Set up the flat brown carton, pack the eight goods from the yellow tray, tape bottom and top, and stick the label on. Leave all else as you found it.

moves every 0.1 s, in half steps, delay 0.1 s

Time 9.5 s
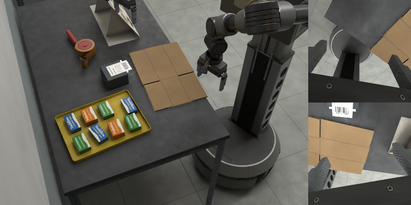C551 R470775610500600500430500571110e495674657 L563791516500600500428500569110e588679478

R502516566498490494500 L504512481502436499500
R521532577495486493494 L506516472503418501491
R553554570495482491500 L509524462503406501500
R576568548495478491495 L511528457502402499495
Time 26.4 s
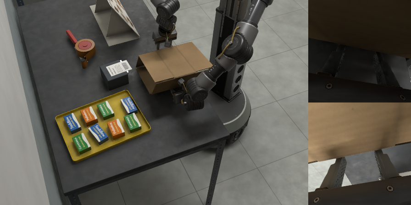C551 R515818600493598520405500468050e484717622 L531841552472550582595500532050e588756529

R503504492
R503506492
R502506493
R500502500 L502504499497500499500
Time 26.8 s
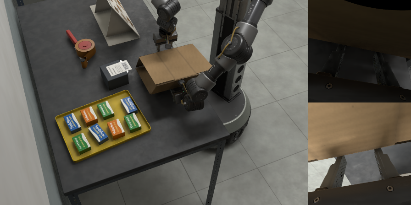C551 R515819598493598520405500468050e485717621 L531841552472550582595500532050e588756529

R494492513e493486503 L502512495492500497500
R490484525e481482512 L503522492483500494500
R488480535e473484519 L503532490475500490500
R487480539e470488522 L503536492468500489500
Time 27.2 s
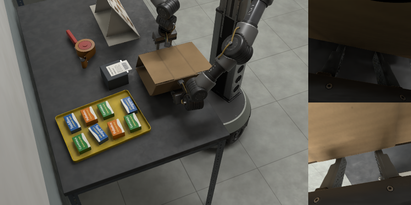C551 R514817601493598520405500468050e483716622 L531844551474557578595500532050e588756529

R485480544e469484525 L502534493463500488500
R480476555e463476532 L502524495468500489500
R478464564e456468541
R475450570
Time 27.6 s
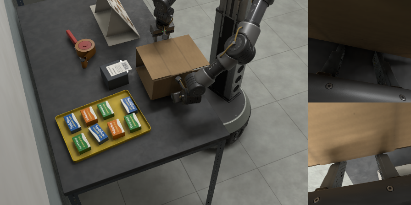C551 R510812612493598519405500468050e475711629 L532850550479574564595500532050e591754526

R477440567e463440542
R479442557e474428534 Le499494498
R485456549e479444529
R490474534e488468520
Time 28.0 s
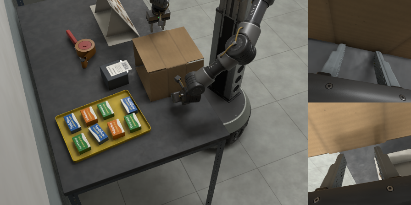C551 R506801624493598519405500468050e469699637 L532850550479574564595500532050e591753525

R494492517e492492512
hold
R500500500
L498500501
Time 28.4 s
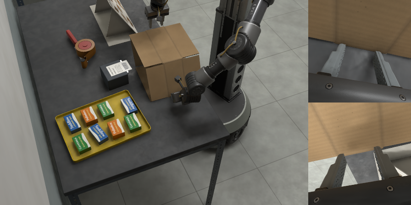C551 R506800626494598519405500468050e468698638 L532850550479574564595500532050e591753525

hold
L500500500
hold
hold
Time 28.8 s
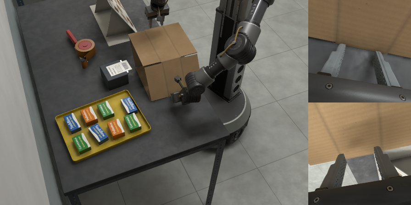C551 R506800626493598519405500468050e468698638 L532850550479574564595500532050e590753526

hold
hold
L501498502
hold
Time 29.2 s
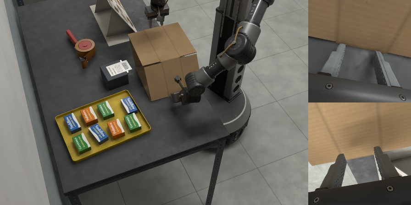C551 R506800626493598519405500468050e468698638 L532850550479574564595500532050e591753525

hold
R480484503496502501500 L503490490500498500500
R454468509493502505495 L504482483501494502490
R417454513486506508500 L505472481505480507500
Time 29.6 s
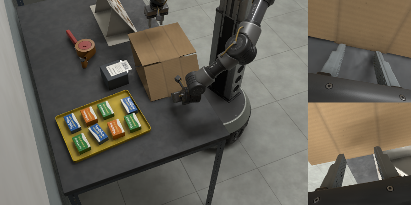C551 R502798626492598517405498468050e465695642 L532848548477574563594500534050e592752524

R391454517480508510490 L502466489511466513480
R367464517471514513500 L501460491519452516500
R360484516462520517495e440490645 L498452494523444521495
R362518510448528520500e444530655 L499450496528442523500
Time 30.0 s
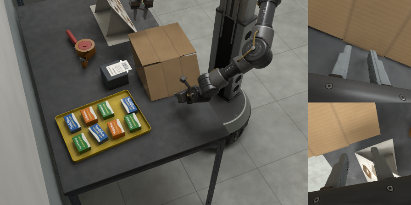C551 R478791629485599501403485478035e454689666 L532841546453564561581504559024e613756519

R376548505438534522490 L499448498531442524490
R410568507433536520500 L498452501534448526500
R445576508431536516495 L498456501533450524493
R479566512440530512500 L500464500529460521500
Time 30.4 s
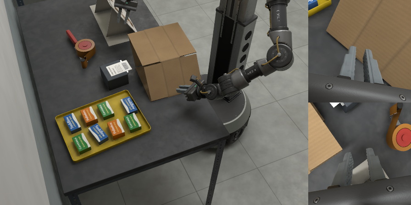C551 R461800630471591470404471505020e448700689 L532833546428546552558500581008e631761521

R501550515454524509500 L502474499524472517500
R516536509464516506500 L502482499518480514500
R519532505467514504500e540606604 L499486498515484511500
R518532508469514503495e551614598 L499488498515484511495
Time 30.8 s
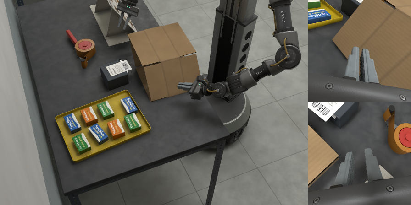C551 R461810632461578451408471528020e450722713 L532828546415531543542492590005e642767527

R524530512468514502500e559616580 L498488501513486510500
R533530513467512502500e565620558 L501492502510488509500
R538528515465512503500 L500492500509490507500
R543530516465512503495 L501496497509492507500
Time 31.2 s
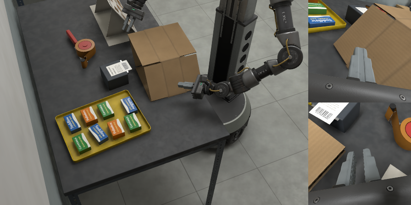C551 R466816635455567440412477541015e460743728 L532826546410523537535488593000e646771530

R562534517458512501500 L500498500
R589542524448514499500
R614542529441514497500e626630522
R627532530439514498490e649618537
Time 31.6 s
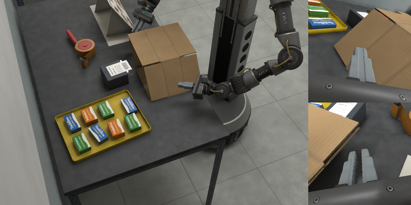C551 R479823639450548428415491552010e474764732 L532825545408519535533485593000e647772532

R617518519445510496500e644592539 L502500499500498500500
R591506508451506495500e618564527
R553500499467504498500e572536513
R525500497 L499500498
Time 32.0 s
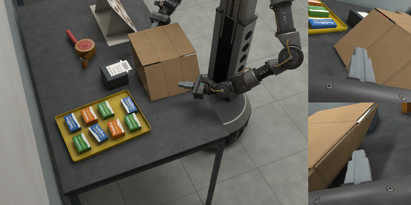C551 R499826642447522418418512556000e499782738 L532825546408519534532485594000e647772532

R506500498496500500500
hold
R500500500
hold
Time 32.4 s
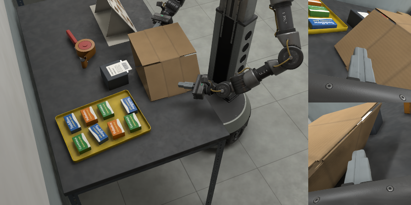C551 R500826641447519418419515556000e503784738 L532825545408519534532485594000e647772532

hold
R504500488e508506499 L498500507
R509500473e520512497 L497500514
R515492460e528518494 L498500516
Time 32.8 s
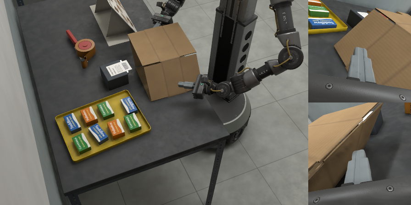C551 R501826639447519418419515556000e505785738 L532825547408519534532485594000e648773533

R517484455e529518493
R517478450e525518486 L501500504
R518476448
R518476446 L499500503
